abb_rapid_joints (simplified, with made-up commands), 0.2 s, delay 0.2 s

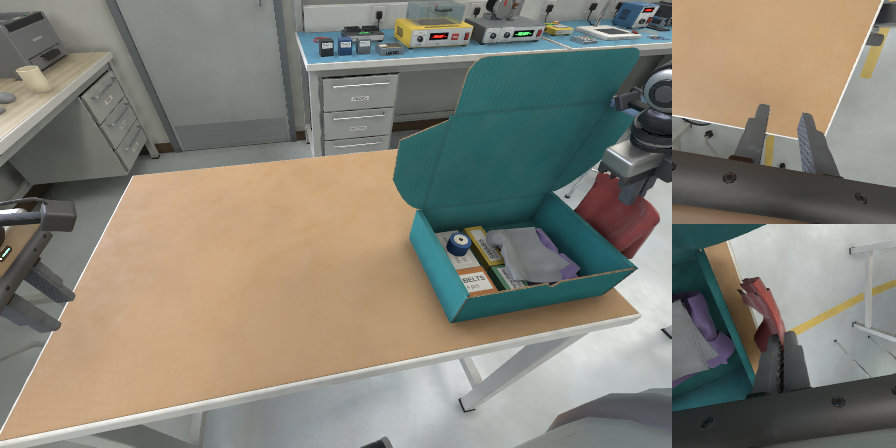R joints 74 95 -76 97 68 -92 9, 323 -611 153, -5 -40 -91, -11 -91 41, 3. L joints 105 63 -109 117 93 -82 -44, 388 266 132, 0 0 -100, -99 12 0, 30. Torso joints 391. Base. Head -17 46. Camera 117 -24 465, 67 -21 -72, -30 -96 0
T_ROB_R: MoveAbsJ [74.4,95.1,-75.8,97.5,67.6,-92.2,9.2], v10, fine, tool0;
T_ROB_R: g_MoveTo 3.3;
T_ROB_L: MoveAbsJ [105.3,63.2,-108.9,117.0,93.5,-82.3,-44.4], v10, fine, tool0;
T_ROB_L: g_MoveTo 29.8;
Set_torso [390.5];
Set_base [0.0,0.0,0.0];
Set_head [-17.2,45.9];

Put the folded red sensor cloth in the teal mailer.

T_ROB_R: MoveAbsJ [71.5,91.4,-76.8,108.7,58.9,-98.2,23.3], v300, fine, tool0;
T_ROB_R: g_MoveTo 5.2;
Set_base [-0.1,0.0,0.0];
